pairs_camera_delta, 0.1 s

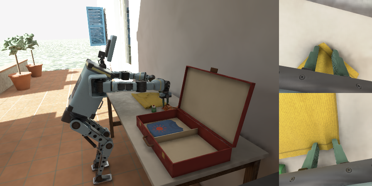R 258 112 1770, 5 95 30, 95 -14 29, 32. L 251 -7 2123, 51 75 41, 30 29 -91, 31. Base. Camera 1480, -3 -95 -31

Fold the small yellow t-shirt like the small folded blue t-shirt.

R: position x=-1 y=+4 z=+0 grip=-7 | L: position x=+0 y=+3 z=+2 rotation rx=+0.1 ry=-0.2 rz=+0.6 grip=-5 | base forward=+0 left=+0 turn_left=+0.0
